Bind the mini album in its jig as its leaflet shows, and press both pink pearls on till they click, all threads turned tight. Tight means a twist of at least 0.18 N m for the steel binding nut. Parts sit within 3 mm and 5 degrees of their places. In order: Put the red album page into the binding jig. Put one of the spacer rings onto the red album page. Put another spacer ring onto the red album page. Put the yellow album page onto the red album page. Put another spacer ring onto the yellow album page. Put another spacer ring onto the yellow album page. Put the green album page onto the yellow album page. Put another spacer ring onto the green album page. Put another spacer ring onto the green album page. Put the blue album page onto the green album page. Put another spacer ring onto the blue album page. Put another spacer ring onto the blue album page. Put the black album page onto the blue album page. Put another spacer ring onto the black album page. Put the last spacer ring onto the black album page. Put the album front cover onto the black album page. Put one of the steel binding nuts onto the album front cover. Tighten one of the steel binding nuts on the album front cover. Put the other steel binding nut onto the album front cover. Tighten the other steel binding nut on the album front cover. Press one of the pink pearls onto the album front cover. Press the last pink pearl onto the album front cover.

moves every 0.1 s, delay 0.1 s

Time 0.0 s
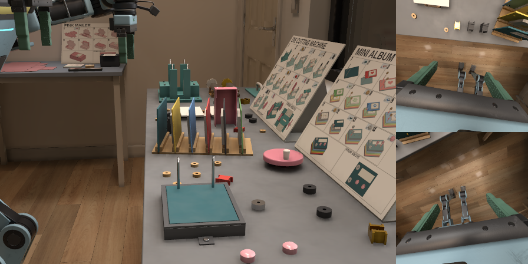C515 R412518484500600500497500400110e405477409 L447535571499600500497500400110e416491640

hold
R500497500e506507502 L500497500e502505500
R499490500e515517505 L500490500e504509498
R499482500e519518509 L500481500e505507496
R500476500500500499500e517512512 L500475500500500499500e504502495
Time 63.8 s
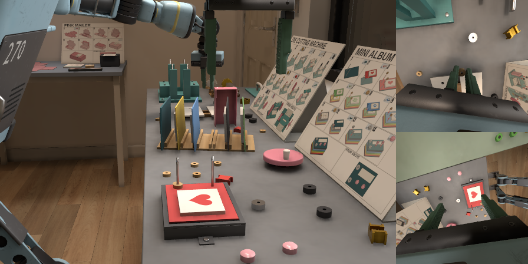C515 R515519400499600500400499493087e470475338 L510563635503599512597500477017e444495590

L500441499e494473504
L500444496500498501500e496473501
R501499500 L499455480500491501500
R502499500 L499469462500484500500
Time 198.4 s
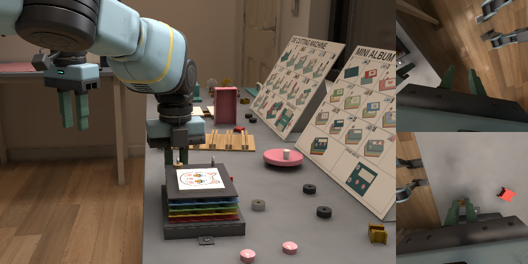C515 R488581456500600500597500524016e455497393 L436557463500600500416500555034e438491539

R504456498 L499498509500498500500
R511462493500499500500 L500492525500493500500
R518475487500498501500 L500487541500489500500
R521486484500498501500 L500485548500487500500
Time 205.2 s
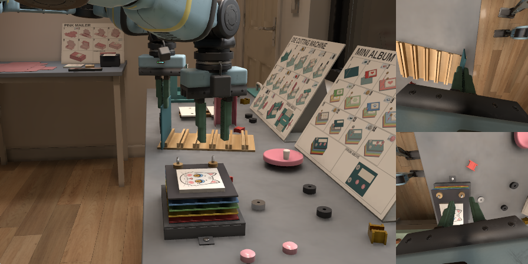C515 R506556441500600500595500530032e455484385 L477557517500600500401500510003e422490569

R499497500500499500500 L499446500
R499494501500494500500 L500447499498498502500
R498493500500487500500 L501457497496496504500
R497493499500480500500 L502479496494494506500
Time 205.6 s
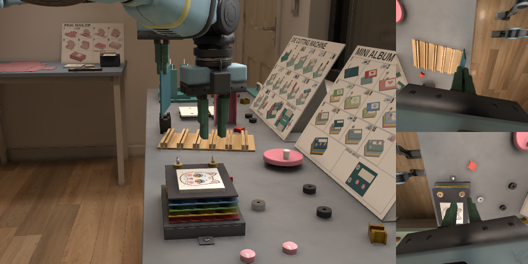C515 R505554441500600500594500534024e455483385 L477534517499600499400499509003e421480569

R496493498500474500500 L502498495493492507500
R496493499499472501500 L502507495493491508500
R496493499499472501500 L502507495492491508500
R496493499500472500500 L502506495492492507500
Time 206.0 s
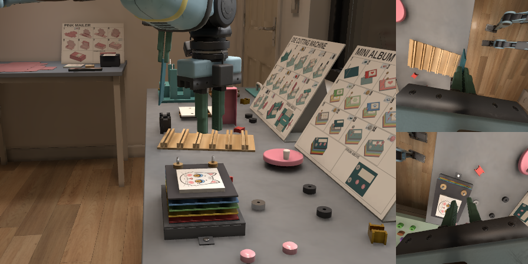C515 R504551441500600500576500565024e455482383 L478530514489599488401489498003e423480567

R496493498500471500500 L502506495492492507500
R496493499500471500500 L503506494492492508500
R496493499500472500500 L503507495492491508500
R496493499500472500500 L503507495493491508500
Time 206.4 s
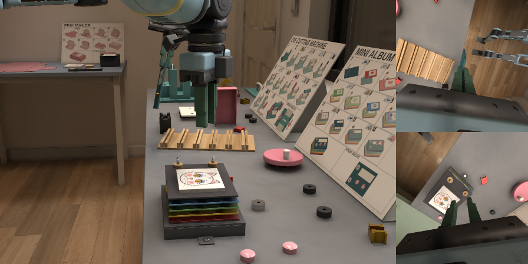C515 R502548440500600500541500591024e455481380 L479533512480595475404476488003e424484566

R496492499500472501500 L502506495493492507500
R496493499500472501500 L502505494492492507500
R496493499500472500500 L503506495492491508500
R495493499500471500500 L504506495492491508500
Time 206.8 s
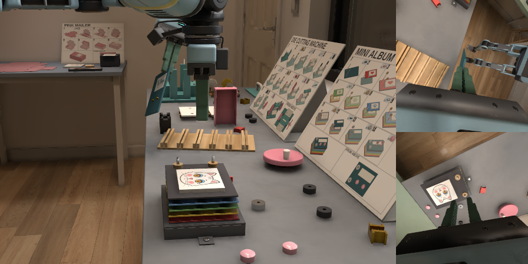C515 R500545440500600500500500600024e454480378 L480535510474588461409464479003e425489564

R495493498499471500500 L504505495492492508500
R496493498499472500500 L503505495492492508500
R496493499500472501500 L503506495492491507500
R496493499500472501500 L504505495492491507500
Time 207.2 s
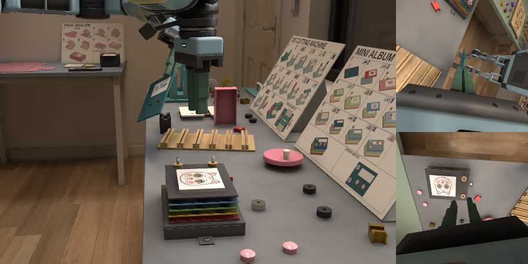C515 R498542439501600500457500590024e454479376 L482538508469579447418450473003e427493562

R496493499500472500500 L504505495492492508500
R496493499500472500500 L503505494492492508500
R496493499500472500500e499494497 L503506495493491508500
R496492499500472500500 L504505496493491508500
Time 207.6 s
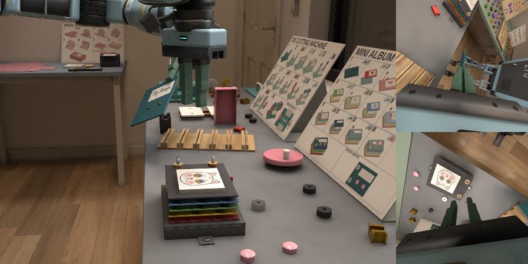C515 R496539439500600500424500564024e453478374 L483540505468568434428437470003e427498561

R495492499500471500500 L504505495492492508500
R496493499500471501500 L505504495492492507500
R496493498499472501500 L505505495492492507500
R496493498499472500500 L505505496492491508500
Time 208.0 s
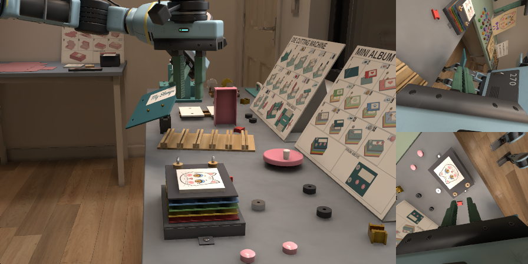C515 R495535438500600501403500526024e453477373 L485542503470556423441426469003e427503560

R496493499500472500500 L504505495492491508500
R496493499500472500500 L504505495492491508500
R495493499500472501500 L505504496492492508500
R496493499500471501500 L505505496492492508500
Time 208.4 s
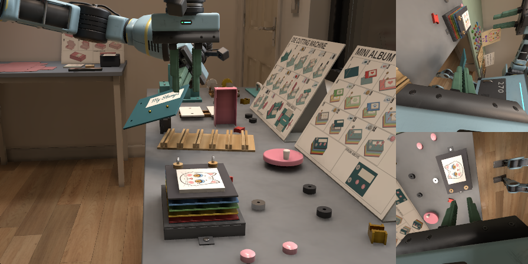C515 R493532438500600500401500483024e452476371 L487544501475543413454416472003e426509559

R496493499500471500500 L505505496492491507500
R496493499500472500500 L505505496492491508500
R496492499499472500500 L505504496492492508500
R496493499499472500500e499495499 L506505496492492508500
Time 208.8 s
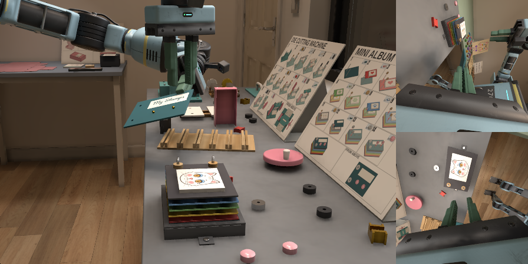C515 R491529437500600500418500443024e452476370 L490546499482530406468408477003e425514559

R496493499500472500500e498495496 L506505496492491507500
R496493498500472501500 L505505497492491508500
R495493499500471501500 L505505497492491508500
R495493499500471500500 L506505497492492508500e495508500
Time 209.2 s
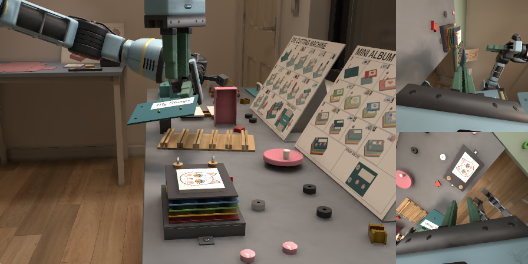C515 R489526436500600500449500414024e452474369 L492549498492517402482403485003e423519558

R496493499500472500500 L506505497492492507500e495508500
R496494501500472500500 L506505497492491507500e494510500
R495498508499473500500 L505504497493492507500e493511500
R495509527499482500500 L504503498495495505500
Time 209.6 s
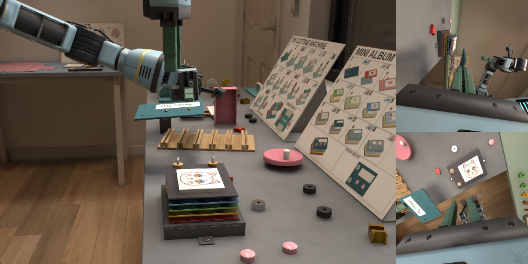C515 R487523436500600501490501400024e451474368 L495551496503505400495400495003e420524558

R495521545500492500500 L502502499497497503500
R495527554500497500500
R495527555
R495526554
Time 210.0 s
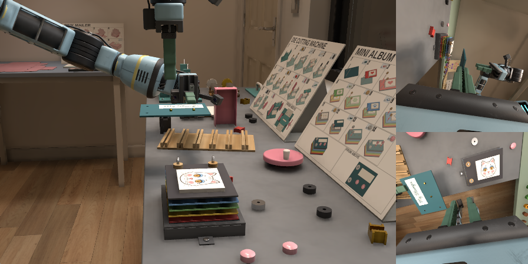C515 R485530453500600500508500400024e454477382 L496552496509500400500400500003e419526558

R495525551
R496520541
R498514530
R500507515
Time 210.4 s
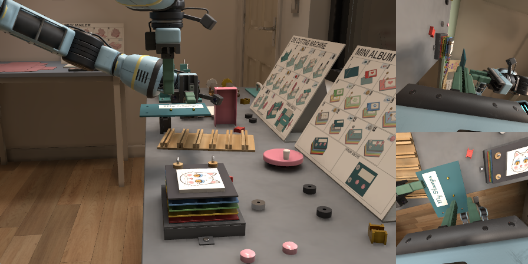C515 R483541475500600500508500400024e454483403 L496552496509500400500400500003e419526558

hold
hold
hold
hold
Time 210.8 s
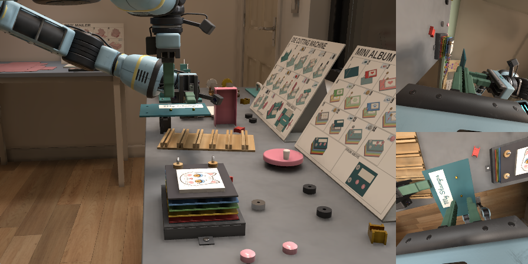C515 R483542478500600500508500400024e453485407 L496552496509500400500400500003e419526558

R500510501501499500500
R499520500
R499522500
R500516500 L500500500
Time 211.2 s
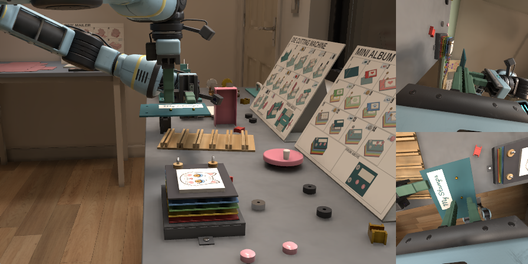C515 R483547478500600501509501400024e454487407 L496552496509500400500400500003e419526558

R500509500
R500503500
hold
hold
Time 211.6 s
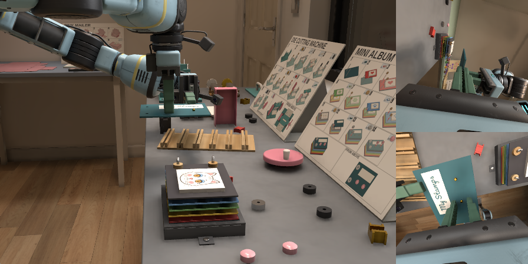C515 R483551479500600501509501400024e453489407 L496552496509500400500400500003e419526558

R500500500500499500476
hold
hold
hold
hold
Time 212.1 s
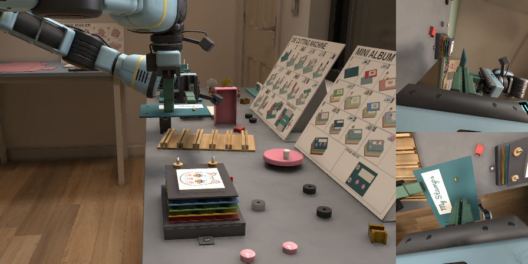C515 R483551479500600501510501400005e453489407 L496552496509500400500400500003e419526558

hold
hold
hold
L500500500500500500519
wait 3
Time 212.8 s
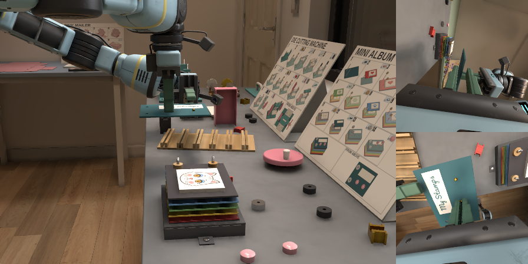C515 R483551479500600501510501400005e453489407 L496552496509500400500400500022e419526558

R500500500
hold
L499500508
L497500524
R501500497500503500500 L496500539503501500500
R502500492500507500500 L495501548507502499500
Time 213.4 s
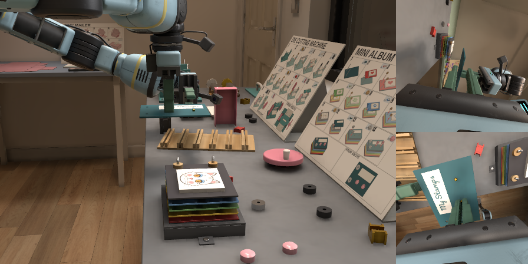C515 R483551478500600501510501400005e453489407 L495552500509500400500400500022e418525559

R505500483500514500500 L494502550514503499500
R508500473500522500500e504495475 L494504548521504498500
R509499467501526500500e505494471 L494504547526505497500
R509499466501527501500 L494505547528505498500
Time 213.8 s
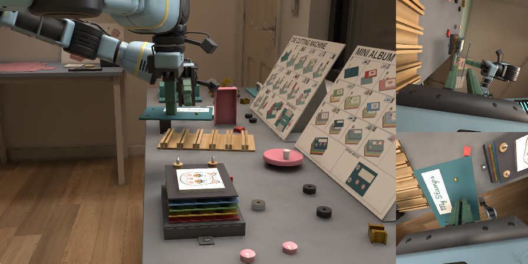C515 R485551471500600501489501401005e455489400 L493553522505520402498402480022e418518565

R510499466500528500500 L494503548528505498500
R510500466500528500500 L494504548528506497500
R510499466500527500500 L494503549528506497500
R510499466500527500500 L495503549528506498500
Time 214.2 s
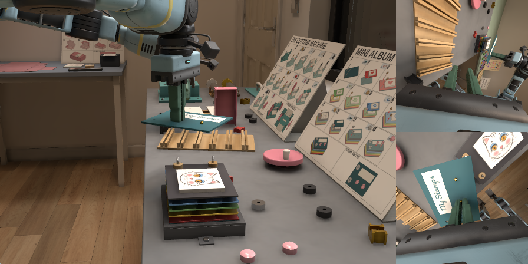C515 R489551456500600501449501414005e455487386 L491555543499558419490419442022e417506571

R510499466500528500500 L495502550529505498500
R510499466500528501500 L495502551529505497500
R509499467500527501500 L495501551528506497500
R509499467499527500500 L495500551528506497500
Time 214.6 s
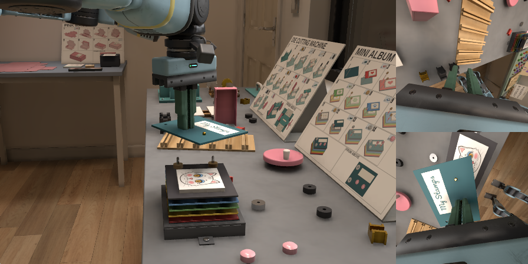C515 R493551441500600501418501443005e454487375 L488556565497587450482451415022e416496575

R510503466499527500500 L496499551527505498500
R510509467500527500500 L496499550527505498500
R507517474500521500500e495504484 L497499539521504498500
R504523486500511500500 L498499521512502499500
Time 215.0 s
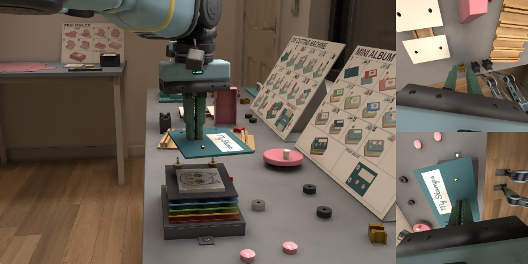C515 R497552427500600501402500481005e452488365 L486556587498599489473489404022e413490578

R502520496 L500500507
R500510500 L500501502501500500500
R500502500500500499500 L500500500
hold
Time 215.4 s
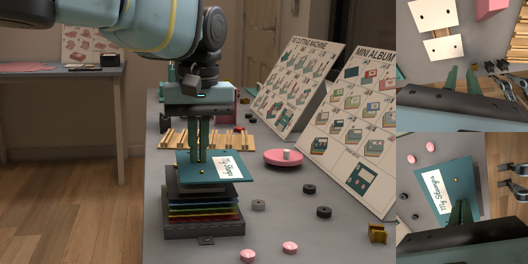C515 R499560423500600501400500490005e451491363 L486555593499600500471500404022e412489579

hold
hold
hold
hold
R495501505
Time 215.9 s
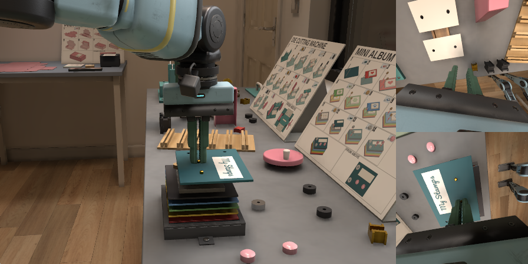C515 R499560423500600501400500491005e451491363 L486555593500600500471500404022e412489579

R490502510499499500500
R488503511
R490502510
R494503506500500501500
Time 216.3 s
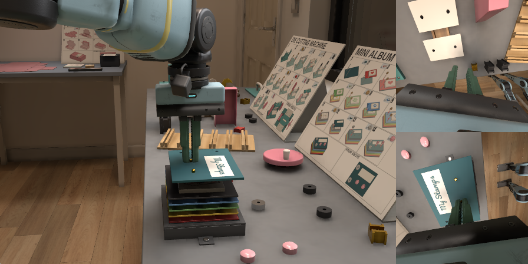C515 R495561427500600500401500490005e452491364 L486555593500600500471500404022e412489579

R498505502
R500506500
R500506500
R500507500
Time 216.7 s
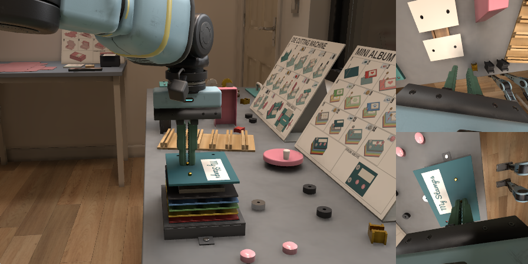C515 R494563428500600500401499490005e452492365 L486555593499600500471500404022e412489579

R500508500
R500505500
hold
hold
